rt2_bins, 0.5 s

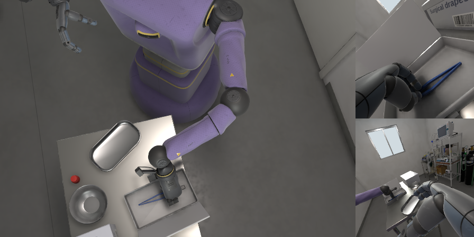R 425 -75 298, -10 82 -56, 100 6 -8, 83, tips 17 -11 104, 26 92 107, 7 92 107. L 682 388 22, 0 1 -100, -55 -83 -1, 1, tips 17 -31 103, 26 -48 104, 7 -48 104. Camera 764 458 1302, -25 -14 -96, -52 85 1

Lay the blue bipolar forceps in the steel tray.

0 128 128 128 128 128 128 0 128 128 128 128 128 128 128 128 128 126 117 175 144 118 131 255 128 126 128 128 129 128 128 129 128
